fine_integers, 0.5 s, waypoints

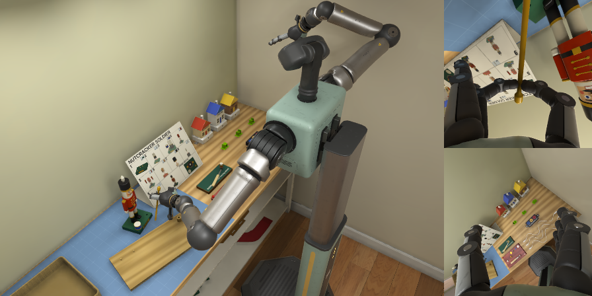R 401 -482 630, 63 -11 -77, -58 -73 -36, 126, tips 0 -75 145, 23 74 147, 0 74 147, -23 74 147. L 599 312 142, 90 -15 -41, 35 82 45, 3, tips 0 14 128, 23 -88 141, 0 -7 130, -23 -82 143. Base. Camera -367 1024 1366, 48 -60 -64, -80 -60 -4
40112,-48175,62969,-26116,10810,-10000,12610,0,-7531,14509,2303,7364,14673,0,7364,14674,-2303,7364,14674,59922,31220,14236,6710,18867,2197,309,0,1386,12799,2303,-8815,14055,0,-693,13047,-2303,-8205,14312,0,0,0

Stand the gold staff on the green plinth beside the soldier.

40092,-48180,62973,-26108,10810,-10009,12610,0,-7528,14510,2303,7360,14675,0,7360,14675,-2303,7360,14675,60964,34206,16014,450,17525,2371,0,0,1127,12688,2303,-9136,13820,0,-297,12862,-2303,-8176,14327,-7,4,0
